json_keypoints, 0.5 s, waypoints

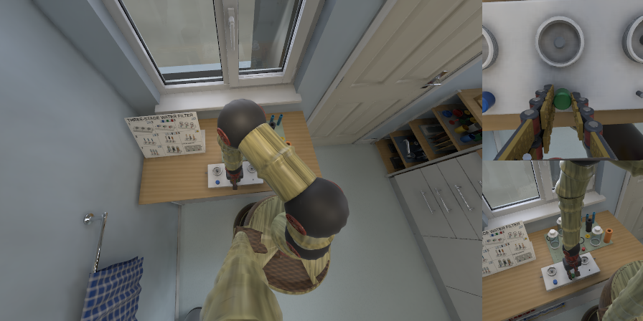R 268 290 62, 0 0 -100, 29 -96 0, 23. Camera 31 210 1059, 35 7 -93, 20 -98 0
{"arm": {"points": [268.1, 290.7, 181.5, 261.7, 311.1, 61.5, 274.1, 269.5, 61.6]}}

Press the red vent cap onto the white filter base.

{"arm": {"points": [267.4, 290.2, 185.1, 258.6, 318.4, 65.1, 275.8, 261.4, 65.2]}}
